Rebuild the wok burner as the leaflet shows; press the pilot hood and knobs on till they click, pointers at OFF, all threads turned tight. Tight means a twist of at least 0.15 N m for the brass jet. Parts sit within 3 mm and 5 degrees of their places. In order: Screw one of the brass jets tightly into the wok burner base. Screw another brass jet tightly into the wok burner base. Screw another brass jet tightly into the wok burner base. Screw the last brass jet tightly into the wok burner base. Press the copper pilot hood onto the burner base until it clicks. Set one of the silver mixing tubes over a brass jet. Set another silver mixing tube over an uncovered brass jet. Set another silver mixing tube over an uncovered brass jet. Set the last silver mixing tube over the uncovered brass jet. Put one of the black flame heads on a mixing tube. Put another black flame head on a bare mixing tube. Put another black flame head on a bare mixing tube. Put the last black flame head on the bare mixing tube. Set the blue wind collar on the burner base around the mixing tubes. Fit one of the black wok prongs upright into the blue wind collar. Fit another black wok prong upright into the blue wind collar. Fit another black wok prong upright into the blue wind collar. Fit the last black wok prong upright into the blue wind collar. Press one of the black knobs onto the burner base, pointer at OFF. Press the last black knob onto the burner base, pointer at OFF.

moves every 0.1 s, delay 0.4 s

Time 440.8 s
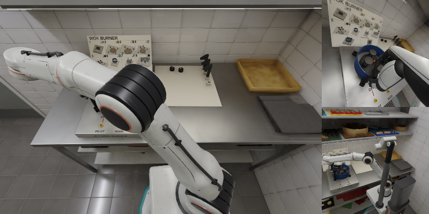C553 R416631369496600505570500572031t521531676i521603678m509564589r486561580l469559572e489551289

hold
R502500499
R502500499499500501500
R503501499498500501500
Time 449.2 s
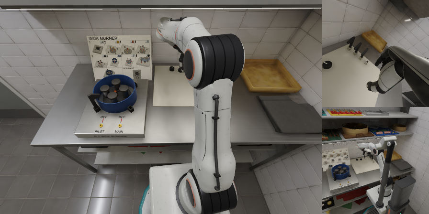C553 R550633422512599502598488514048t521519677i521614678m509562605r486557593l469556585e528546310

R536505526501505498500
R529508521501504498500
R518510513
R507511506
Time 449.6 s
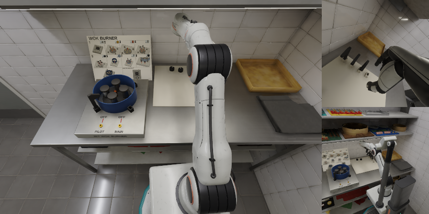C553 R571635437515599500599485504048t521519677i521614678m509562605r486557593l469556585e533559327

R502506501
hold
R500499499
hold
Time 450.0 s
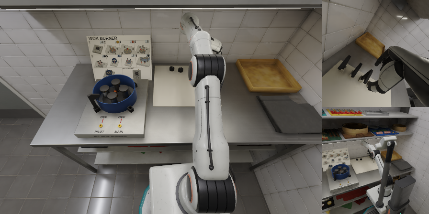C553 R581639445516599499599484499048t521519677i521614678m509562605r486557593l469556585e538573337

hold
hold
R499499499
hold
R499499499
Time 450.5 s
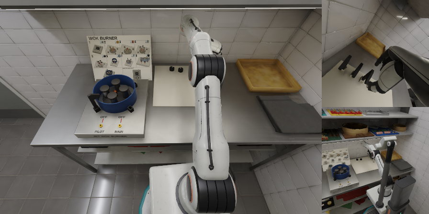C553 R581640446517599500599483499048t521519677i521614678m509562605r486557593l469556585e538574338

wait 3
R500505499t500506500i500495500
R500511499
R500515499t500505500i500495500
R500516498t500504500i500495500
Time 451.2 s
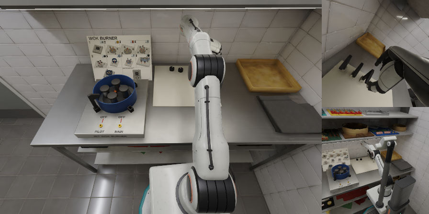C553 R581640446517599500599483499048t521519677i521614678m509562605r486557593l469556585e538574338

R500516498t500504500i500495500
R500513499t500504500i500495500
R500507499t500504500i500495500
Rt499500500i500499500
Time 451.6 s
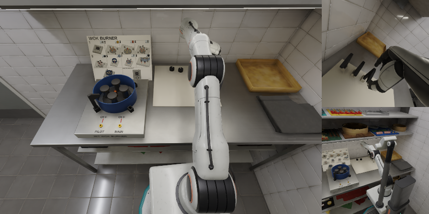C553 R581644446517599500599483499040t522524677i521609678m509562605r486557593l469556585e537574338

Rt501506499i501494499m500500499r500500499l501500498
Rt501513498i501488498m500500495r500500496l501500496
Rt502518497i502483497
Rt501517497m500500495r500500496l501501496
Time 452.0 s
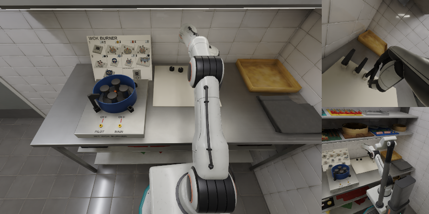C553 R581650445517599499599483499033t521528677i521604678m509562605r486557593l469556585e537575339

Rt501519497i502483497m500500496r500500496l501501496
Rm500500496r500500496
R500498499m500500496r500501496l500501497
R500495499m500500496r499501496l500501497
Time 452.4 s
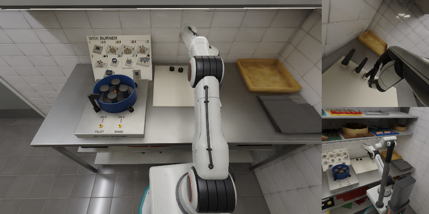C553 R581650445517599499599483499031t522529676i522602678m509562601r486557590l470556582e537575339

R500490499m500500496r499501496l500501497
R500483499m500500496r499501497l500501497
R500480498
R500481498i502482496m500502498r500502498l500501498
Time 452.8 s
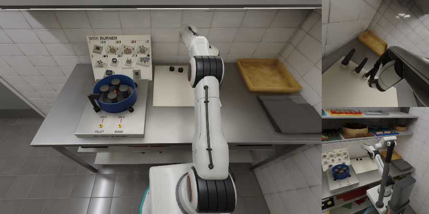C553 R581650445517599499599483499031t521530677i522602678m509562596r486557585l470557577e538575339

R500486499
R500492499
Rm500501499r499502499
hold
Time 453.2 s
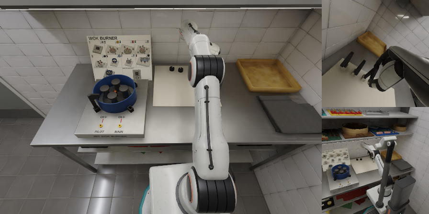C553 R581645445517599500599483499031t521530677i522602678m509562591r486558581l469558573e537574338

hold
R497494499
R491490498500498500500
R475491497500491499500
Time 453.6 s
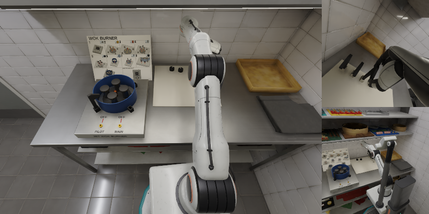C553 R581641445517599500599483499032t521530677i522602678m509564590r486560580l469559572e537573338

R457496495499485499500
R443498494499482499500
R438498493499480499500
R436498493500479499500
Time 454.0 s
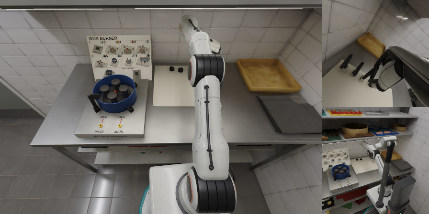C553 R579640445517599500599483501032t521530677i522602678m509565589r485561579l469559572e537572337

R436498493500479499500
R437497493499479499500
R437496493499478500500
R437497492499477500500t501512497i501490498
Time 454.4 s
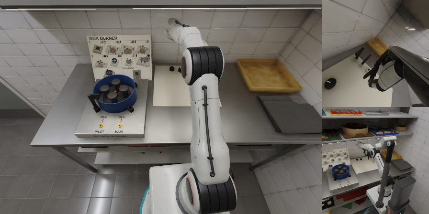C553 R557639444518598503595482526032t521530677i522602678m509565589r485561579l469559572e529561328

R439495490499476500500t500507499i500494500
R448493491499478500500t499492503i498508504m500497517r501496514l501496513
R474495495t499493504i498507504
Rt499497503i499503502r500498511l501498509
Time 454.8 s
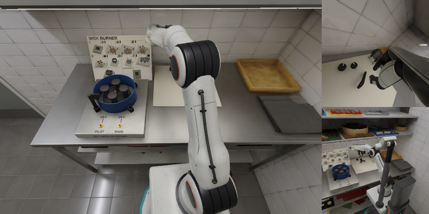C553 R529638442519598508581480556007t522546674i524585675m509564589r485561579l469559572e521553318

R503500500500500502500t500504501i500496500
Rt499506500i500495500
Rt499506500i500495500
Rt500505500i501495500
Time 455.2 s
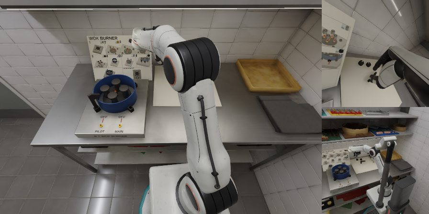C553 R508636439518598512562479576010t522544676i522589678m509561603r486557591l470555583e518549312

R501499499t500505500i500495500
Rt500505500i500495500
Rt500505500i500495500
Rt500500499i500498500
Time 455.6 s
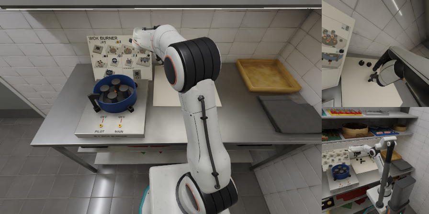C553 R508637439517598512562480576002t521550677i522584678m509561606r486557594l470555585e518549311

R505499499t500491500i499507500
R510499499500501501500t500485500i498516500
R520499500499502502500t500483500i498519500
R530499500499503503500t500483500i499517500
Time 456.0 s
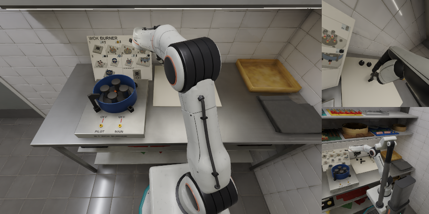C553 R508637439517598512562480576000t521556677i523578679m509561606r486557594l470555585e518549311

R538499500499503504500t500483500i500516500
R540498500498503505500t500485500i500514500
R539498500498503504500
R537499500499503504500
